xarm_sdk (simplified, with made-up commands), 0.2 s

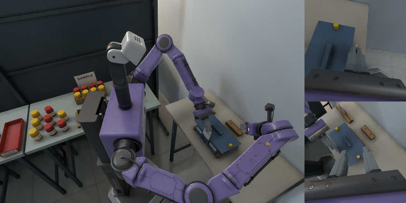R 608 -82 312, 4 67 -74, 100 -6 0, 38. L 487 20 154, 32 -67 -67, -91 -42 0, 2. Base. Camera 202 -537 934, -3 71 -70, 100 1 -3
right.set_servo_cartesian([607.8, -82.2, 311.7, 179.9, -42.1, 86.7])
right.set_gripper_position(341)
left.set_servo_cartesian([487.2, 20.5, 154.1, -179.9, -48.1, -65.0])
left.set_gripper_position(16)
base.move(0.0, 0.0, 0.0)

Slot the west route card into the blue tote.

right.set_servo_cartesian([607.7, -82.1, 311.8, 179.9, -42.1, 86.7])
left.set_servo_cartesian([486.9, 21.7, 153.5, -179.8, -48.1, -65.0])
left.set_gripper_position(0)
